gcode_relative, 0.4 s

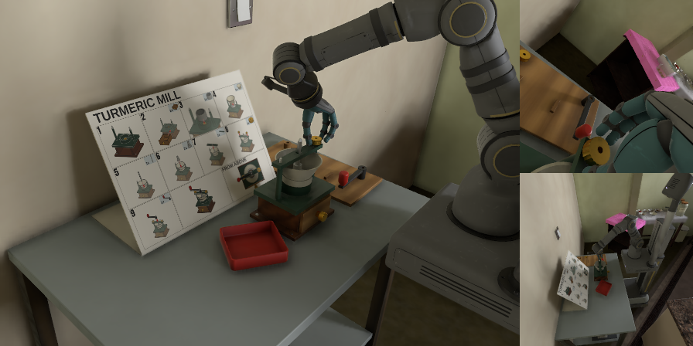R 429 83 179, 0 0 -100, -24 -97 0, 32, tips 9 17 104, 19 61 105, 3 62 105. Base. Camera -87 907 640, 55 -67 -50, -76 -65 5

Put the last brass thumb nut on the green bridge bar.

G91 G1 X0.5 Y-0.6 Z13.1 A0.0 B0.0 C0.2 S32.0
M100 (thumb) 1.3 -0.1 -0.1
M100 (index) -1.0 -0.6 0.1
